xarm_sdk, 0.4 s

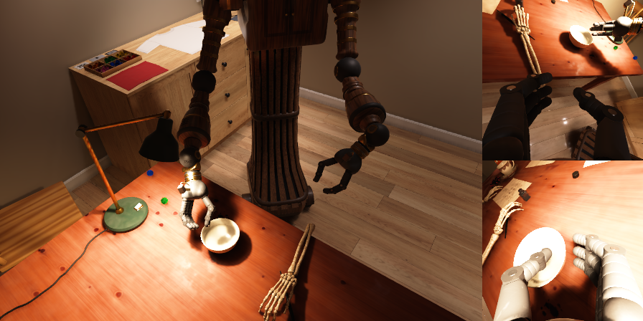R 710 -418 77, 80 5 -60, -17 -94 -30, 33, tips 0 -27 145, 23 25 146, 0 25 146, -23 25 146. L 674 12 156, 23 -76 -60, -83 -48 29, 34, tips 0 27 145, 23 -25 147, 0 -25 147, -23 -25 147. Camera 1411 -306 955, -75 5 -66, 12 99 -6
right.set_servo_cartesian([710.2, -417.8, 76.6, -153.7, -48.0, -30.4])
right.set_gripper_position(225)
right.move_thumb(0.0, -26.6, 144.9)
right.move_index(23.0, 24.5, 146.1)
right.move_middle(0.0, 24.5, 146.1)
right.move_ring(-23.0, 24.5, 146.1)
left.set_servo_cartesian([673.7, 12.0, 155.8, 154.5, -48.0, -40.4])
left.set_gripper_position(230)
left.move_thumb(0.0, 26.7, 145.4)
left.move_index(23.0, -25.1, 147.0)
left.move_middle(0.0, -25.1, 147.0)
left.move_ring(-23.0, -25.1, 147.0)

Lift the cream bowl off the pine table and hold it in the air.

right.set_servo_cartesian([723.1, -414.4, 41.6, -153.8, -48.0, -30.3])
right.set_gripper_position(171)
right.move_thumb(0.0, -21.6, 144.9)
right.move_index(23.0, 20.5, 146.1)
right.move_middle(0.0, 20.5, 146.1)
right.move_ring(-23.0, 20.5, 146.1)
left.set_servo_cartesian([672.9, 13.7, 155.3, 154.4, -47.9, -40.3])
left.move_thumb(0.0, 26.6, 145.4)
left.move_index(23.0, -24.9, 147.1)
left.move_middle(0.0, -24.9, 147.1)
left.move_ring(-23.0, -24.9, 147.1)
